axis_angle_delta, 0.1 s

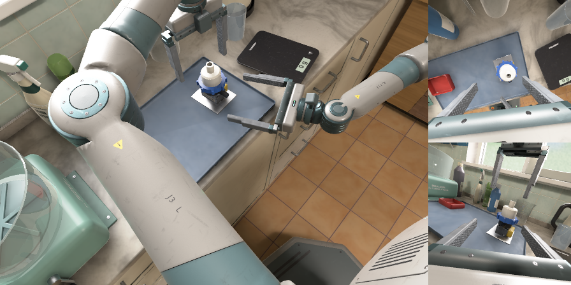R 613 -49 1021, 83 55 -8, 55 -82 15, 128. L 699 10 1127, -1 0 -100, 6 -100 0, 128. Base. Camera 217 255 1650, 44 -22 -87, -57 -82 -8

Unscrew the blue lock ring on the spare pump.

right position: 1.6 0.2 -1.8; rotation: 0.22 0.67 -0.71 14.1; gripper: 9.9
left position: 0.6 -1.4 -0.4; rotation: -0.01 -0.04 -1.00 16.0; gripper: 11.0
base: 0.0 0.0 0.0
